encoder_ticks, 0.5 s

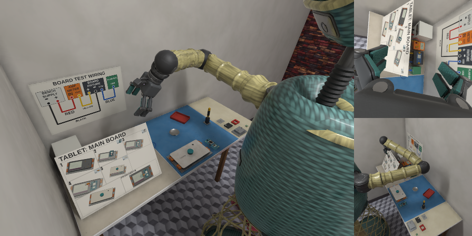R joints 91 50 108 132 70 92 34, 648 -115 434, 56 10 -82, 61 -72 33, 112. Torso joints 757. Base. Camera 327 486 853, 18 -79 -59, -97 -25 4
3084,2615,3279,3548,2845,3093,2430,112,757,0,0,2048

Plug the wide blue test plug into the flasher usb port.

done
